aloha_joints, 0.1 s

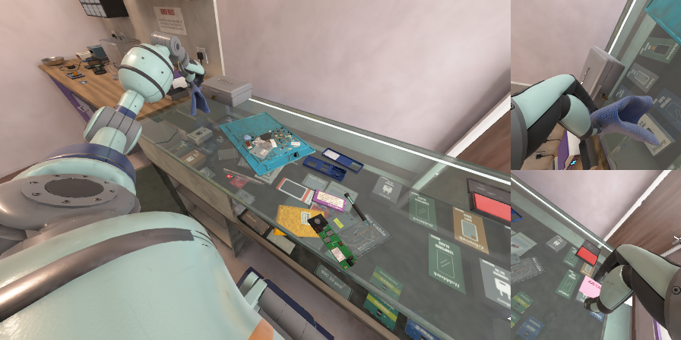R joints 106 81 -75 130 84 -88 49, 430 -330 214, -2 0 -100, 100 0 -2, 21, tips 15 21 125, 15 72 126, 6 43 74, -10 41 66. L joints 50 65 -13 67 48 -71 -34, 567 727 132, 4 51 -86, -100 9 0, 1, tips 10 -34 124, 17 -54 123, 6 -45 62, -10 -43 56. Torso joints 318. Camera 112 49 413, 55 42 -72, 60 -80 -1
[0.869, 1.142, -0.228, 1.174, 0.838, -1.239, -0.586, 0.01, 0.010, -0.034, 0.124, 0.017, -0.054, 0.123, 0.006, -0.045, 0.062, -0.010, -0.043, 0.056, 1.849, 1.406, -1.302, 2.271, 1.467, -1.538, 0.858, 0.22, 0.015, 0.021, 0.125, 0.015, 0.072, 0.126, 0.006, 0.043, 0.074, -0.010, 0.041, 0.066, 0.318]

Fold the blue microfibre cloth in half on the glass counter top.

[0.977, 1.087, -0.283, 1.083, 0.730, -1.248, -0.557, 0.00, 0.017, -0.051, 0.119, 0.018, -0.043, 0.119, 0.006, -0.045, 0.062, -0.010, -0.043, 0.056, 1.850, 1.409, -1.301, 2.272, 1.469, -1.538, 0.857, 0.22, 0.015, 0.021, 0.125, 0.015, 0.072, 0.126, 0.006, 0.043, 0.074, -0.010, 0.040, 0.065, 0.318]
